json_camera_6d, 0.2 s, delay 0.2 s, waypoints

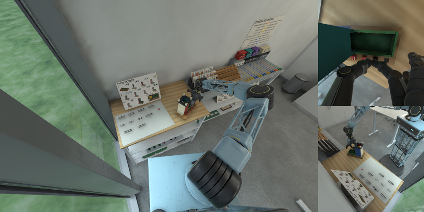R 342 -14 1258, -9 67 74, 62 -54 57, 0, tips 0 -9 176, 30 107 170, 0 9 178, -30 108 170. Camera 1078, 0 -60 -80
{"arm": {"position": [0.342, -0.014, 1.258], "rotation": [-0.784, -0.502, 0.366, 0.615, -0.544, 0.570], "gripper": 0.000, "thumb": [0.000, -0.009, 0.176], "index": [0.030, 0.107, 0.170], "middle": [0.000, 0.009, 0.178], "ring": [-0.030, 0.108, 0.170]}}

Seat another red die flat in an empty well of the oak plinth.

{"arm": {"position": [0.342, -0.010, 1.265], "rotation": [-0.783, -0.502, 0.366, 0.616, -0.544, 0.570], "gripper": 0.000, "thumb": [0.000, -0.005, 0.175], "index": [0.030, 0.105, 0.171], "middle": [0.000, 0.003, 0.176], "ring": [-0.030, 0.107, 0.170]}}
